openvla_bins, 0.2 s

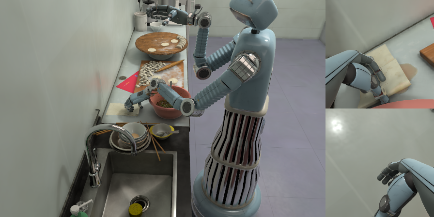R -31 -461 1408, -79 50 -36, -61 -62 49, 108, tips 16 23 126, 25 155 127, 7 155 127, -11 156 122, -28 156 103. L -161 -9 1736, 14 68 72, 99 -9 -11, 39, tips 16 -61 127, 25 -117 127, 7 -117 127, -11 -118 123, -27 -121 106. Camera 1841, 0 -80 -60

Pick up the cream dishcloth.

128 128 128 128 128 128 255 128 128 128 128 128 128 128 128 128 128 128 128 128 128 128 132 116 144 128 129 124 95 128 128 128 128 128 128 128 128 128 128 128 128 128 128 128
